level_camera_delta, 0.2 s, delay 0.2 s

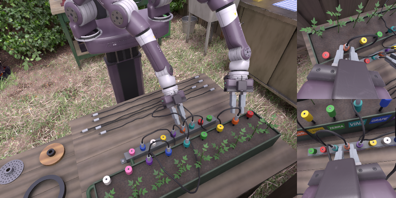R 99 621 484, 28 74 -62, -90 -2 -43, 22. L 317 556 472, -7 74 -67, -99 1 11, 22. Base. Camera 706, -5 70 71, 100 6 0

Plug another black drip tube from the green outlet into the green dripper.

R489433523502482522503 L503458526503510475504 B500500500
